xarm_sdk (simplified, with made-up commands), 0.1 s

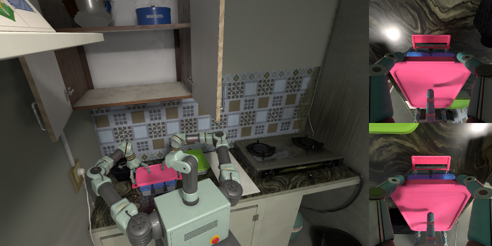R 542 -95 993, 4 20 -98, -76 65 10, 118, tips 0 -67 147, 58 34 147, -58 34 146. L 584 130 993, -4 -20 -98, 94 32 -10, 118, tips 0 67 147, 58 -33 146, -58 -34 147. Base. Camera -496 231 1864, 83 -35 -43, -41 -91 -4
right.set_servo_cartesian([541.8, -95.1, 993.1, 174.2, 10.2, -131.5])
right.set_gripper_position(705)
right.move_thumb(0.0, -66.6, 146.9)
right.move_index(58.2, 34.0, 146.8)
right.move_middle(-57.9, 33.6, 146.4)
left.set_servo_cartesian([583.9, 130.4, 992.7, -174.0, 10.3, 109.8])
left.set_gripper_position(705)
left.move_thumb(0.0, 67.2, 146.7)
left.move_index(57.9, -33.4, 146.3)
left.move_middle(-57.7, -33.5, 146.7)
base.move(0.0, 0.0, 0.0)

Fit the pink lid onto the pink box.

right.set_servo_cartesian([540.7, -91.2, 994.2, 175.3, 10.4, -131.3])
right.set_gripper_position(616)
right.move_thumb(0.0, -64.4, 147.1)
right.move_index(52.1, 34.7, 147.7)
right.move_middle(-57.7, 33.3, 146.2)
left.set_servo_cartesian([582.3, 129.7, 990.3, -174.3, 11.6, 109.7])
left.set_gripper_position(618)
left.move_thumb(0.0, 64.5, 147.2)
left.move_index(52.7, -34.3, 147.6)
left.move_middle(-58.0, -33.6, 146.7)
base.move(0.1, 0.2, 0.0)
